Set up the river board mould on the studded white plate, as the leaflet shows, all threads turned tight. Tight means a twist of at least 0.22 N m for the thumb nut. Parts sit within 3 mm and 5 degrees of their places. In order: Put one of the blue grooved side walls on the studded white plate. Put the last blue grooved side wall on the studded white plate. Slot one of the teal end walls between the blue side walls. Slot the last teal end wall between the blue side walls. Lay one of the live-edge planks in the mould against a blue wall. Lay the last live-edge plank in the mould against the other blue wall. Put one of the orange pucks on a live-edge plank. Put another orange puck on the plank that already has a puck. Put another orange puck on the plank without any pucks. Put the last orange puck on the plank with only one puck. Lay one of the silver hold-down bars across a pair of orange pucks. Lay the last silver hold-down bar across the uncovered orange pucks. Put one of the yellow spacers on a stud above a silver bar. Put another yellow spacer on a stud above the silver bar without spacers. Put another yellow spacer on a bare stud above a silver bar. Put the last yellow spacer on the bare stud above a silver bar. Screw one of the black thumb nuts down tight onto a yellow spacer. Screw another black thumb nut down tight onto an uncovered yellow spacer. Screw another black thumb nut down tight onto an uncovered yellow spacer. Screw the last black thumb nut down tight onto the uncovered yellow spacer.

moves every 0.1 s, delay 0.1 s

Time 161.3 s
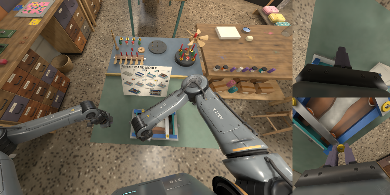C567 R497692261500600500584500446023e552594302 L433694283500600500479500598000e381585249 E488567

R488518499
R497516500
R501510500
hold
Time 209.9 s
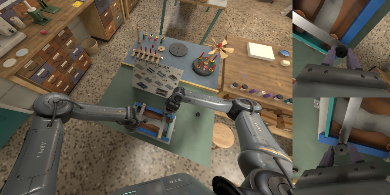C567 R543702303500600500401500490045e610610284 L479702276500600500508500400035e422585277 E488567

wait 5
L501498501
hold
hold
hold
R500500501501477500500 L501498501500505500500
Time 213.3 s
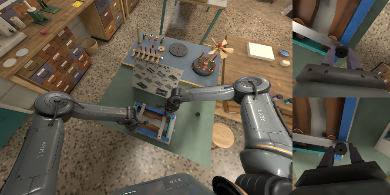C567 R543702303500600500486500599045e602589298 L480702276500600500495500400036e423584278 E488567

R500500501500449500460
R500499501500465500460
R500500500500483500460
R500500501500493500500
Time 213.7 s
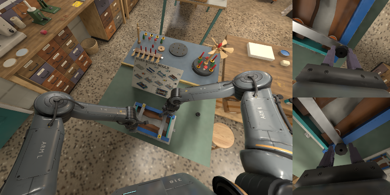C567 R543702303500600500425500566045e600584300 L480702276500600500494500400036e423584278 E488567

R500500501
R500500501500500500462
hold
hold
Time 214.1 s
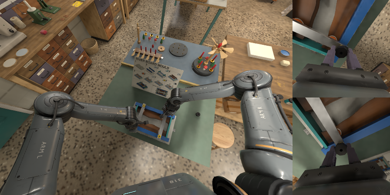C567 R543702303500600500421500561034e599584300 L480702276500600500494500400036e423584278 E488567

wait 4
L499499501
hold
hold
L499499501500500500510
hold
hold
L500499500
R500500501500513500500 L500496499
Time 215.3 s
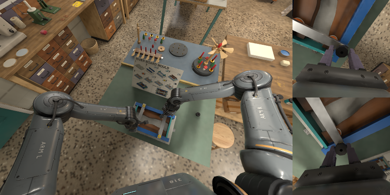C567 R543702303500600500421500561034e599584300 L479702276500600500495500400046e423584278 E488567

R500500501500535500500 L499490500
R500500501500550500500 L494485502500499500500
R500500501500554500500 L487484505500496500500
R500500501500554500500 L475488509500491500500
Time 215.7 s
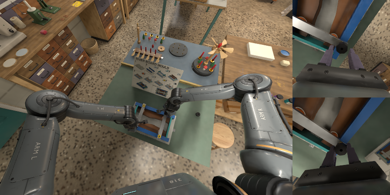C567 R543702303500600500465500594034e602587298 L478697276500600500496500400046e421581278 E488567

R500500502500554500500e504510495 L465494513500487500500
R500500502500555500500 L456498515500484500500e457503479
R500500502500555500500 L452498517500482500500e454506474
R500500502500555500500 L452499516500483500500
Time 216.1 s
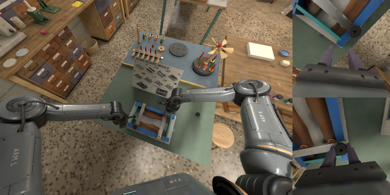C567 R543702303500600500546500589034e604591296 L461694282500600500517500401046e407578272 E488567

R500500503500555500500 L456499516500484500500
R500500503500555500500 L465500512500487500500
R500500503500555500500e502508496 L477500509500492500500
R501500503500555500500 L488500505500496501500
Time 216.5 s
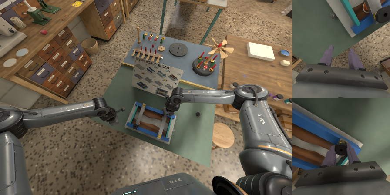C567 R543702303500600500594500535034e607596293 L445694287500600500537500407046e393578263 E488567

R501500503500555500500 L496500503
R501500503500554500500
R501500503500555500500e502507496
R501500503500555500500
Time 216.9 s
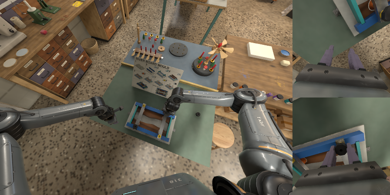C567 R543702303500600500584500445034e608600291 L442694288500600500540500408046e391577261 E488567

R502500503500555500500
R502500503500555500500
R502499503500555500500
R502499502500555500500e501506496
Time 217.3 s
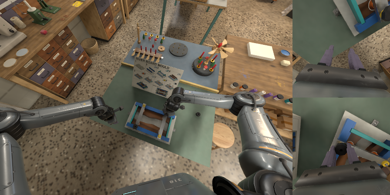C567 R543702303500600500515500401034e609604288 L442694288500600500540500408046e391577262 E488567

R502499502500555500500
R502499502500554500500
R502499502500554500500
R502499501500555500500
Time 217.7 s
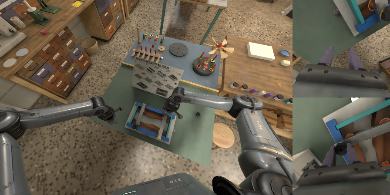C567 R543702303500600500437500423034e610607286 L442694288500600500540500408046e391577262 E488567

R502499501500555500500e500505496
R502499501500544500512
R501499501500525500500
R501499501500510500500
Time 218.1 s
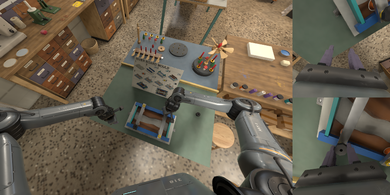C567 R543702303500600500401500483034e610610284 L442694288500600500540500408046e392577262 E488567

hold
hold
hold
hold
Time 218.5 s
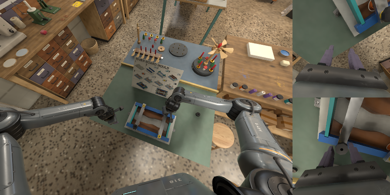C567 R543702304500600500401500488046e610611284 L442694288500600500540500408046e391578261 E488567

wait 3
L499501500
R500500499
hold
hold
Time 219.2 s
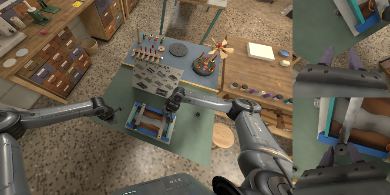C567 R543702303500600500401500487046e610611284 L441694288500600500540500408046e391578261 E488567

hold
R500500500500478500500 L500500500500478500500
R500500500500457500500 L500500500500457500500
R500500500500450500500 L500500500500450500500
R500500500500449500500e498491507 L500500500500450500500e496509494
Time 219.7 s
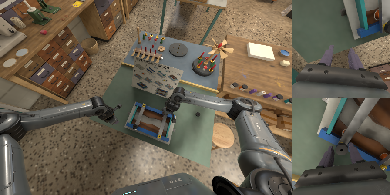C567 R543702303500600500410500457046e610610284 L441694288500600500567500426046e390580260 E488567

R499500500500449500500 L500500500500450500500
R499499501500449500500 L500500500500450500500
R500499500500449500500 L500500500500450500500
R500500500500449500500 L500500500500450500500e497508495
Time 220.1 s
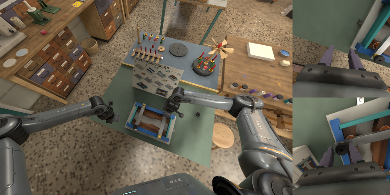C567 R543702303500600500467500406046e609606287 L441694288500600500600500494046e388585257 E488567

R500500500500449500500 L500500500500449500500
R500500500500449500500e498490506 L500500500500450500500
R500500500500449500500 L500500500500450500500
R500500500500449500500 L500500501500450501500
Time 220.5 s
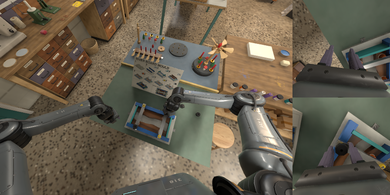C567 R543702303500600500543500410046e609603289 L441694288501600500576500565046e387589254 E488567

R500500500500449500500 L500501500500450500500
R501500500500449500500 L501500500500450500500e499507496
R500500500500449500500 L500500500500450500500
R500500501500449500500 L500500500500449500500
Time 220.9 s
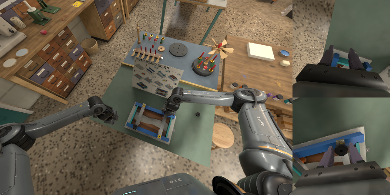C567 R543702303500600500594500466046e607600291 L441695288500600500509500600046e386593252 E488567

R500500500500449500500e496489507 L500500500499449500500
R500500500500449500500 L500500500499450500500
R500499501500449500500 L501500500500450500500e500506497
R500500499500449500500 L500500500500450500500
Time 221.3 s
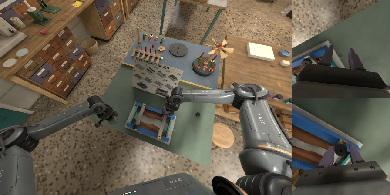C567 R543702303500600500590500543046e606595294 L442694288500600500437501578046e386597250 E488567

R500500499500449501500 L500500500500450500500
R500500500500449500500 L500500500500453500500
R500500500500449500500 L500500500500471500500
R499500500500453500460e494489506
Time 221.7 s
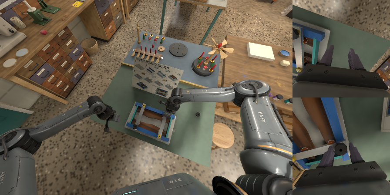C567 R543702303500600500534500594046e604592296 L442694288500600500401500514046e386600248 E488567

R500500500500469500460 L500500500500499500500
R500500501500487500460
hold
R500500500500500500463
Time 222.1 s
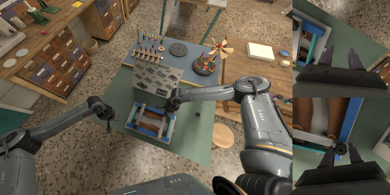C567 R543702303500600500486500599036e602589298 L441694288500600500400500505046e386601248 E488567

hold
hold
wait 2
R500500501500523500500
R500500501500546500500
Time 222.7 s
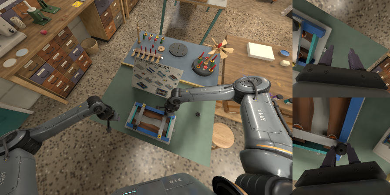C567 R543702303500600500486500599034e602589298 L442694288500600500400500506046e386601248 E488567

R500500501500554500500
R500500501500555500500
R500500501500555500500e504509495
R500500501500554500500
